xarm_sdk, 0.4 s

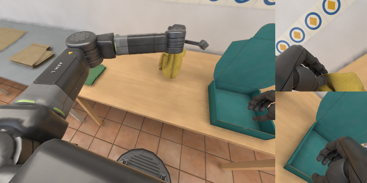R 377 -317 203, 0 0 -100, 100 0 0, 26, tips 15 26 124, 21 68 125, 4 67 126, -13 67 122, -28 70 109. L 666 4 260, 56 0 -83, -83 0 -56, 0, tips 14 -39 125, 20 -54 126, 4 -51 126, -13 -47 122, -28 -49 109. Base. Head 18 51. Camera 88 22 564, 56 20 -80, 32 -95 -2
right.set_servo_cartesian([377.3, -317.0, 202.5, -179.8, 0.2, 90.1])
right.set_gripper_position(233)
right.move_thumb(15.0, 26.0, 124.1)
right.move_index(20.9, 67.7, 125.1)
right.move_middle(3.9, 67.0, 125.6)
right.move_ring(-12.8, 67.4, 121.7)
right.move_little(-27.8, 69.9, 109.3)
left.set_servo_cartesian([665.7, 3.9, 260.4, -146.0, 0.2, -90.1])
left.set_gripper_position(0)
left.move_thumb(13.9, -39.2, 124.8)
left.move_index(20.2, -53.5, 126.4)
left.move_middle(4.3, -51.5, 125.8)
left.move_ring(-12.8, -47.3, 121.8)
left.move_little(-27.9, -49.3, 109.4)
base.move(0.0, 0.0, 0.0)
head.move(18.5, 50.9)

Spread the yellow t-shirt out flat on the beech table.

right.set_servo_cartesian([377.3, -317.0, 202.3, -179.8, 0.2, 90.1])
right.set_gripper_position(235)
right.move_thumb(15.0, 25.9, 124.1)
right.move_index(21.0, 68.0, 125.5)
right.move_middle(3.9, 67.5, 125.7)
right.move_little(-27.8, 69.2, 109.4)
left.set_servo_cartesian([707.8, 3.1, 261.6, -143.9, 0.2, -90.2])
left.move_thumb(18.7, -72.7, 108.3)
left.move_index(19.4, -33.3, 117.4)
left.move_middle(4.9, -41.2, 120.1)
left.move_ring(-12.8, -47.2, 121.7)
base.move(0.1, 0.0, 0.0)
